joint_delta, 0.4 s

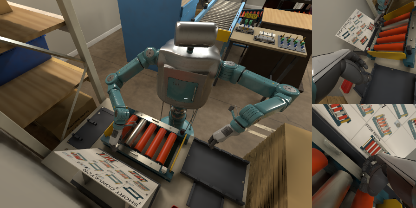R joints 59 47 -61 95 34 -69 57, 584 -281 71, 1 -1 -100, 98 -17 1, 5, tips 12 33 105, 24 61 107, 6 44 72. L joints 102 68 -87 114 93 -58 2, 479 241 247, 0 -1 -100, -71 70 -1, 20, tips 15 -29 125, 21 -64 125, 4 -64 125. Torso joints 306. Base. Camera 897 58 941, -62 -20 -76, -31 95 1

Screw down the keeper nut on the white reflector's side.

R500500500500500500500495t500509499i500490498m500500499 Lt500500500i500500500m500500500 B500500500
